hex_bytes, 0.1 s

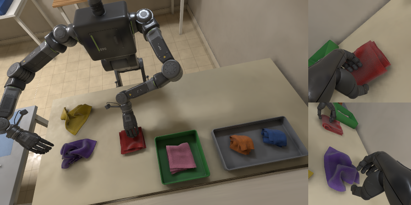R -665 783 213, 23 97 -11, 87 -26 -41, 39, tips 15 20 124, 21 74 125, 4 74 125, -12 75 121, -28 77 109. L -231 879 307, 4 98 -17, -18 17 97, 47, tips 15 -16 124, 21 -78 125, 4 -78 125, -12 -78 122, -27 -80 109. Base. Camera 910, -9 87 49, 99 10 0

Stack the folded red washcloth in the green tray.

80080080080080080097D8008008008008008008008008008008008008008008007F47FE814800800800835800800800800800800800800800800800800800800800800800800
